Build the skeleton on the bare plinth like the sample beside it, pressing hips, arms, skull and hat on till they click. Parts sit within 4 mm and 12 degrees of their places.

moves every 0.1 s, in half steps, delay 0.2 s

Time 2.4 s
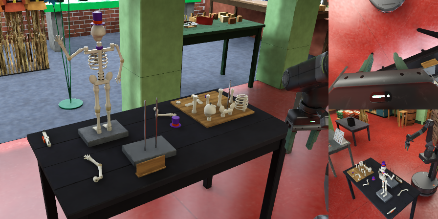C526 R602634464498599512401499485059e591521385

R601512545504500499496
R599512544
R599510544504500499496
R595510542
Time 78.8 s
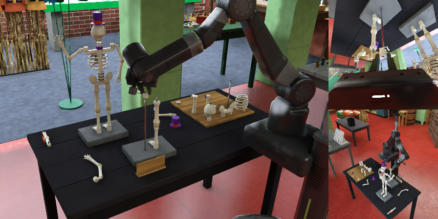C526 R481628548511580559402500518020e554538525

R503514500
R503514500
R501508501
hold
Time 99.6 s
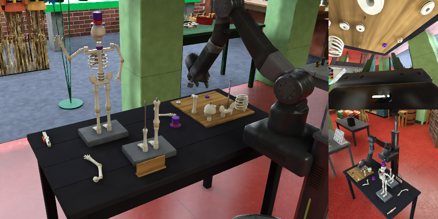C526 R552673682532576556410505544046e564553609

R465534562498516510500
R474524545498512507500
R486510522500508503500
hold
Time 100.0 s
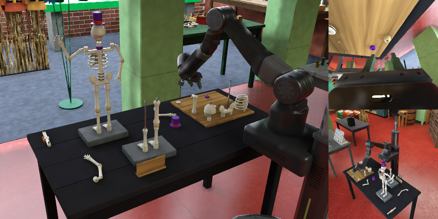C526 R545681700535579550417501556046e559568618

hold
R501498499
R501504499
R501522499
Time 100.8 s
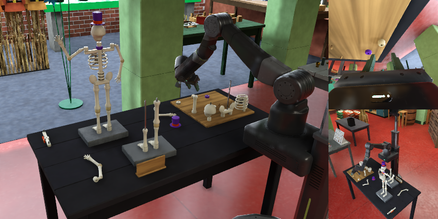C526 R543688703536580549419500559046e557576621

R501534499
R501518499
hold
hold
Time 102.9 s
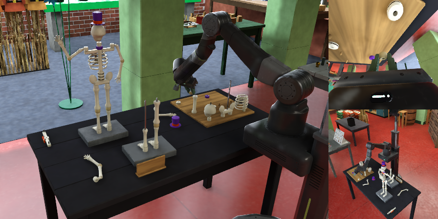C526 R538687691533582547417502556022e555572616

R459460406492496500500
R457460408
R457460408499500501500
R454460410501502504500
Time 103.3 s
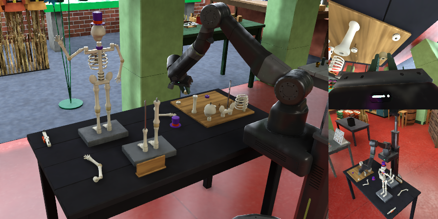C526 R529679671532584543415506552022e551561603

R454458413504506504500
R454458413507508504500
R453456415508510506500
R453456415511512506500
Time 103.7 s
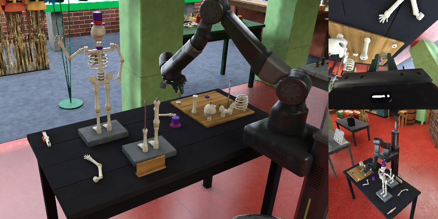C526 R518670652531584544416503554022e548554589

R452456416514514506500
R453458415514514506500
R456456415513512507500
R459456412510508504500
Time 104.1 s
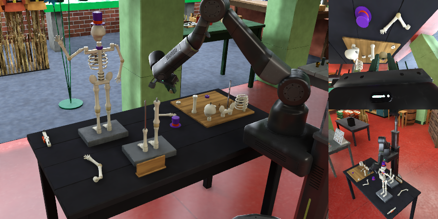C526 R508661633532581549421494561022e545549575

R460458410507506504500
R464458409506502503500
R467458406503500500500
R471460405500498497500
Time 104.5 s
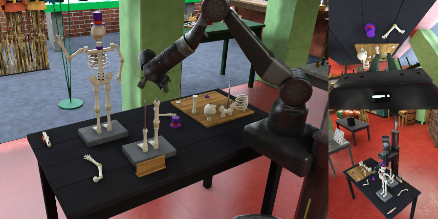C526 R498652614531579553425487565022e544546562

R473462403499496496500
R476460404497494497500
R479460401496492496500
R481462401494490494500
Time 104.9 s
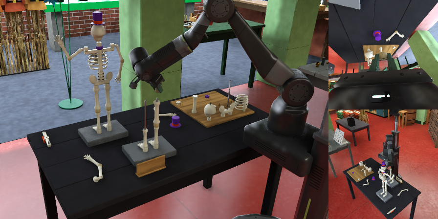C526 R492644594532578554423488563022e545544549

R480464399494490494500
R479462401494490494500
R480462402494490494500
R480464405494492494500
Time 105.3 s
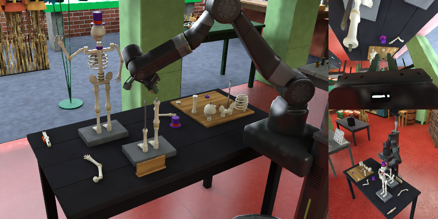C526 R487636572531579553419493558022e547542538

R481468412494492494500
R487486432496494496500
R492502455497496497500
R497508480
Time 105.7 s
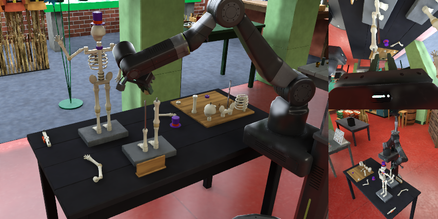C526 R482629552531580552415498552022e547543529

R500502494
R503500500499500501500
hold
hold
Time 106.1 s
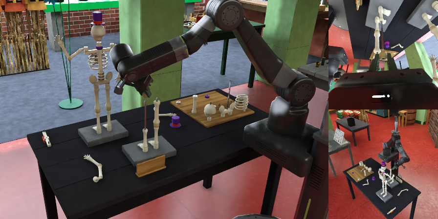C526 R481630548531580552414500551022e546545525

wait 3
R503498503
hold
R501498501
hold
hold
R501510501
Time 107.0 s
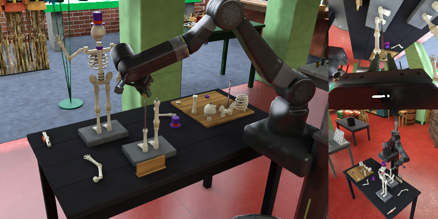C526 R481630548530580552414500551022e547545526

R500520503
R499524501500500497500
R500524500
R503536500500500500500
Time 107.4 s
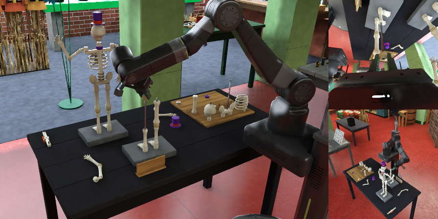C526 R481633549531580552414500551022e546546526

R501556501
R501570501
R503582500
R503590500
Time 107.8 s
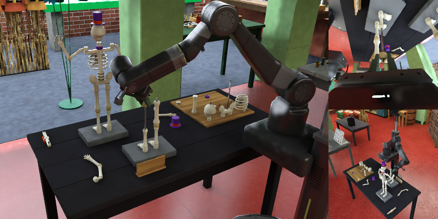C526 R481642549531580552414500551022e543550525

R503586500
R501572501
R501556501
R503530500
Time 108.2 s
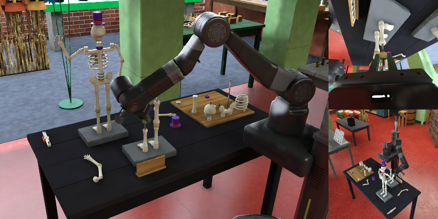C526 R481659549532579552414501551022e537558523

hold
R501498499
hold
hold
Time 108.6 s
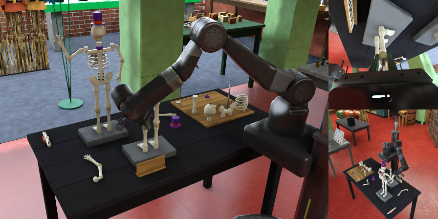C526 R481667549531580552414500551022e534563522

hold
R501498501500500500515
hold
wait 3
R503498500
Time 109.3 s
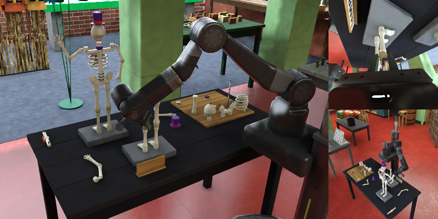C526 R481667549531580552414501551026e534563522

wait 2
R493478487
R485454473
R482438467499498504500
R482430467497496506500
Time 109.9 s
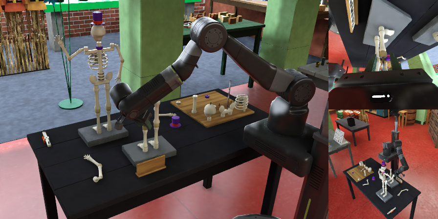C526 R480664547531580552414500551037e534562522

R479416464496494510500
R478406463494492511500
R490400476494492511500
R504404493493492510500
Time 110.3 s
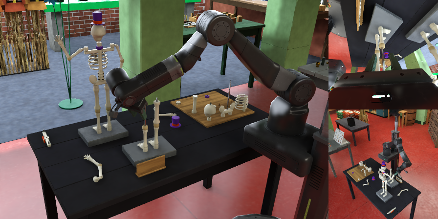C526 R475651540526582551413498549037e539556520

R531424529491494508500
R556454560493496507500
R571480579494498503500
R573494580494500500503
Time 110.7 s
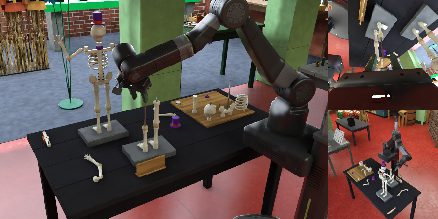C526 R478630541517587547410493544037e549543523

R571504581496502499500
R573508583496502499500
R573508583496500499500
R573506583496500499500
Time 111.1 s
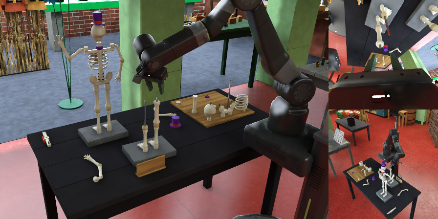C526 R493630558516588544410494544040e561531533

R573508583496500499500
R573508583496502499500
R574508582496502499500
R574508582496500499503
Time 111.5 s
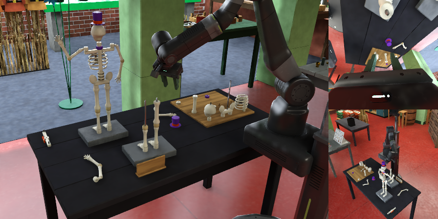C526 R506631574517590541410497544040e569524542

R573506583497500500500
R571506581497502500500
R573508580496502499500
R571508581496500499500
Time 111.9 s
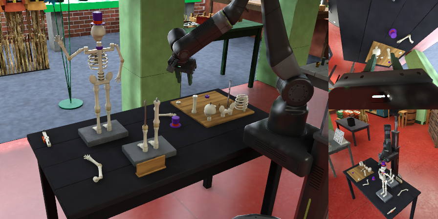C526 R523634594518591538411499545043e577520550

R573508583496500499500
R574508582
R574508582497502500500
R573508580496502499500
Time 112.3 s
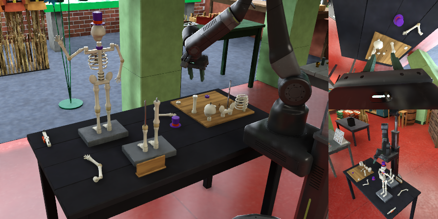C526 R536635609519592534411501545043e583517558

R571508581496500499500
R571508581496500499503
R573508583
R573508583496502499500
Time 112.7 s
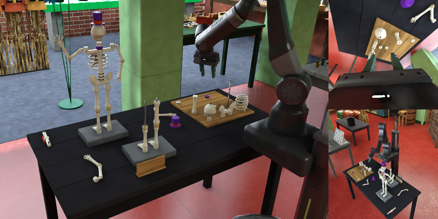C526 R554638629519593531411503546043e588517567

R573508580
R571506581496500499504
R571506581
R571508581497502497500
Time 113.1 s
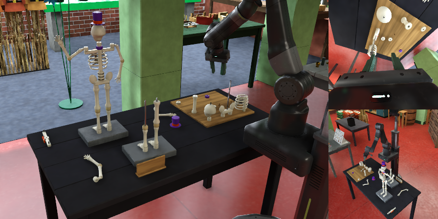C526 R569640647520594528412505547047e592518576

R571508579497502497500
R570508580496500499500
R571508581497500500500
R571510581497502500503
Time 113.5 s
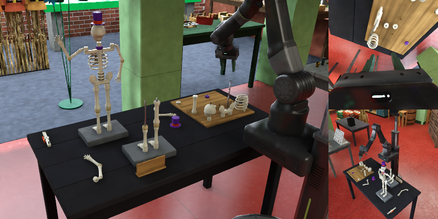C526 R584642664521595524412508547047e595521588

R570516580499502499500
R567522580500504500500
R563532579503506500500
R557542576504508501500
